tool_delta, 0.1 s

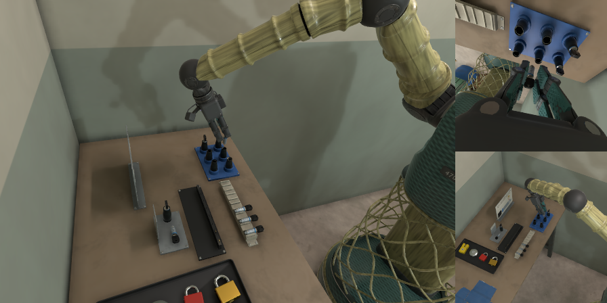R 24 536 792, 40 91 11, -33 3 94, 19. Base. Camera 676, 5 61 79, 100 -9 0

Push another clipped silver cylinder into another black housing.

R506511513497493500481 B500500500
